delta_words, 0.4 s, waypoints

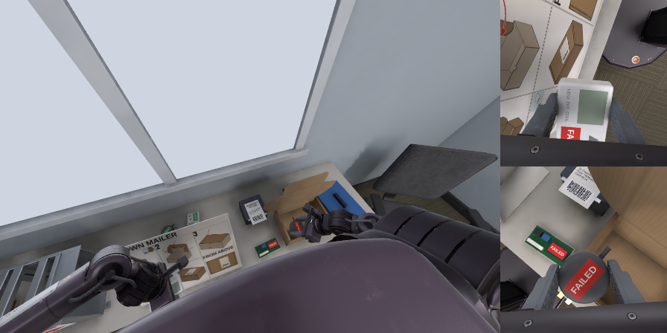R 194 697 231, -44 87 23, 46 0 89, 56. L -256 680 26, 0 100 0, 54 0 -84, 57. Base. Camera 877, 0 79 62, 100 0 0

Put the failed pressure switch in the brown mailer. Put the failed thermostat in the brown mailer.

R right 1 away 1 close 10 L right 1 up 1 away 1 close 10 B477389492
